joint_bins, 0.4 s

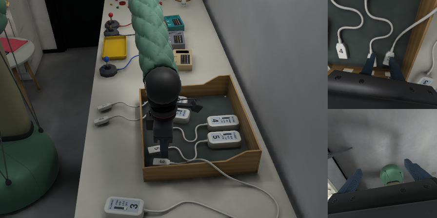R joints 103 22 -88 88 101 -97 67, 809 31 304, 0 0 -100, 0 -100 0, 110. L joints -50 106 28 76 107 -70 77, 696 846 44, 0 -1 -100, 99 -12 0, 36. Torso joints 592. Camera 1351 813 716, -77 4 -63, 8 100 -3

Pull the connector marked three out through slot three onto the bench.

128 128 128 129 128 128 129 255 119 136 131 118 137 131 115 83 128
